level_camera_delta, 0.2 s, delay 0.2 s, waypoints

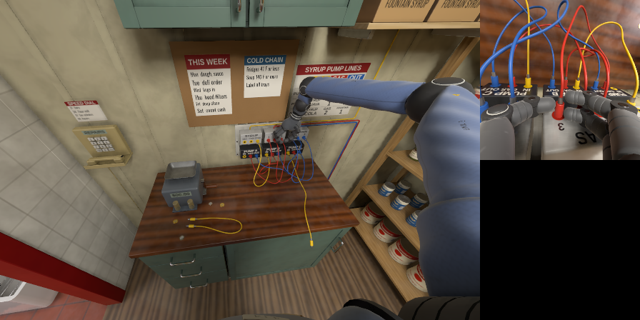R 267 583 850, -22 97 10, -96 -20 -19, 13, tips 0 -19 159, 15 17 159, -15 17 160. Base. Camera 1736, 0 66 76, 100 0 0

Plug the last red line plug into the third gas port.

R499501501500500500510t500496499i500505500m500505500 B500500500
